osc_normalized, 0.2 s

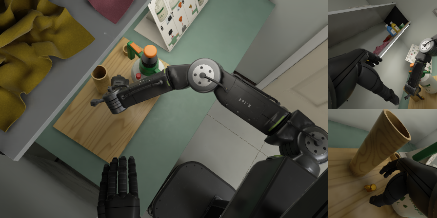R 632 -116 63, -1 0 -100, 62 -78 -1, 56, tips 12 5 104, 20 73 106, 5 73 105, -8 34 55, -18 32 50. L 361 122 537, 37 -44 -82, -53 63 -57, 81, tips 13 10 103, 18 -89 104, 3 -90 105, -11 -90 102, -24 -88 86. Base. Camera 347 113 1039, 10 -28 -96, -80 -60 9

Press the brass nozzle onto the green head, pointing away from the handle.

[0.000, 0.000, 0.000, 0.000, 0.000, 0.000, -0.40, 0.000, 0.000, 0.000, 0.000, 0.000, 0.000, 0.000, 0.000, 0.000, 0.000, 0.000, 0.000, 0.000, 0.000, 0.000, -0.002, -0.002, 0.001, 0.000, 0.000, 0.000, -1.00, 0.000, 0.000, 0.000, 0.000, 0.000, 0.000, 0.000, 0.000, 0.000, 0.000, 0.000, 0.000, 0.000, 0.000, 0.000, 0.000, 0.000, 0.000]
